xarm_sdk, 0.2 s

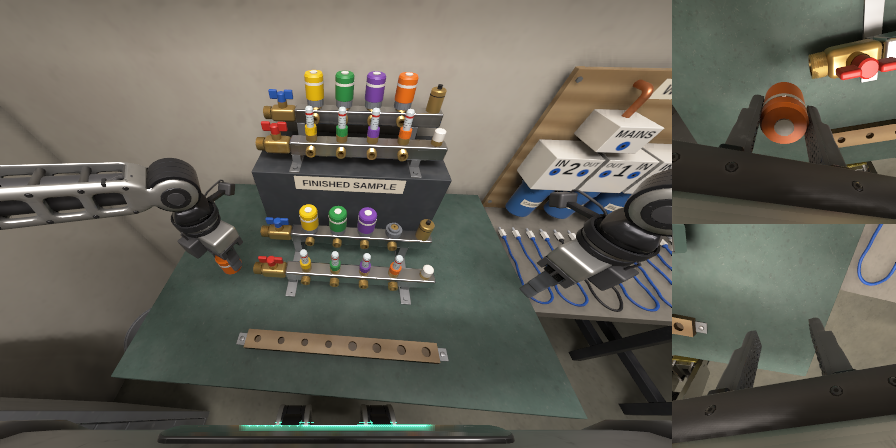R 294 -372 951, 0 0 -100, 36 -93 0, 50. L 370 236 910, 0 0 -100, -48 -87 0, 41. Base. Head 0 50. Camera 117 0 1332, 64 0 -77, 0 -100 0
right.set_servo_cartesian([293.8, -372.4, 951.0, -179.9, -0.2, 21.3])
right.set_gripper_position(386)
left.set_servo_cartesian([370.5, 235.8, 909.7, -179.9, -0.1, -29.0])
left.set_gripper_position(316)
base.move(0.0, 0.0, 0.0)
head.move(0.0, 50.0)

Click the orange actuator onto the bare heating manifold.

right.set_servo_cartesian([293.9, -372.6, 951.0, -179.8, -0.2, 21.4])
left.set_servo_cartesian([374.5, 185.8, 945.7, -179.9, 0.1, -29.1])
left.set_gripper_position(9)
head.move(0.0, 49.9)
